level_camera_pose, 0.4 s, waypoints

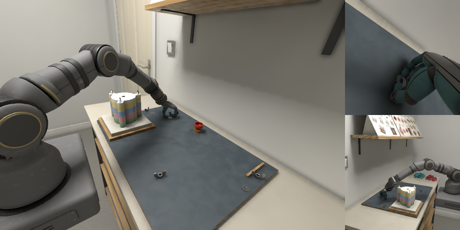R 8 400 763, 0 100 0, 98 0 17, 10, tips 14 23 91, 15 55 91, 6 36 63. Base. Camera 409, 2 45 90, 100 -5 0
R502600441500600500598500517010t500500500i500500500m500500500 B500500500

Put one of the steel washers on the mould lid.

R502600441500600500598500517000t500504498i501495498m500500497
